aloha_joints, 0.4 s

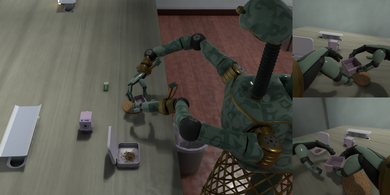R joints 118 61 39 76 -6 -51 -32, 444 -228 842, -22 69 -69, 95 31 0, 35, tips 13 19 104, 18 67 105, 4 67 105. L joints 101 -10 70 92 32 62 -13, 430 -186 843, 25 -76 -60, -95 -31 0, 62, tips 13 -2 105, 17 -77 105, 3 -77 105. Torso joints 545. Camera 471 803 1719, -4 -76 -65, -100 4 2
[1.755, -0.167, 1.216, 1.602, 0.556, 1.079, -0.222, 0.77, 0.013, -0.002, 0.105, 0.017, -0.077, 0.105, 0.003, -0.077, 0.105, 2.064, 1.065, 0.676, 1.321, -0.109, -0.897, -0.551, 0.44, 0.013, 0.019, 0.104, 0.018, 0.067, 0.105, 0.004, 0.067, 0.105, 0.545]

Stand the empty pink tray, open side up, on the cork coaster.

[1.790, -0.096, 1.222, 1.718, 0.555, 1.111, -0.201, 0.78, 0.013, -0.002, 0.105, 0.017, -0.077, 0.105, 0.003, -0.077, 0.105, 1.941, 1.098, 0.691, 1.184, -0.041, -0.867, -0.616, 0.25, 0.014, 0.034, 0.101, 0.018, 0.058, 0.104, 0.004, 0.058, 0.103, 0.545]
